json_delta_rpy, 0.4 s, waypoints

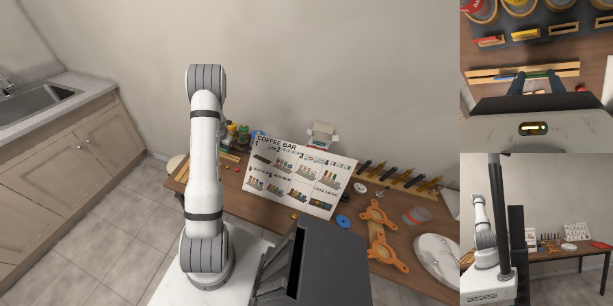R 270 -530 63, 0 -19 -98, -100 4 -1, 49. Base. Head -66 47. Camera -44 78 757, 28 -62 -73, -91 -41 0

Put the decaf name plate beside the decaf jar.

{"arm": {"position": {"x": -47.5, "y": -65.2, "z": 20.0}, "rotation": {"roll": -0.2, "pitch": -0.1, "yaw": 0.3}, "grip": 0.35}, "base": {"forward": 0.4, "left": 0.0, "turn_left": 0.0}, "head": {"pan": 0.1, "tilt": 0.0}}
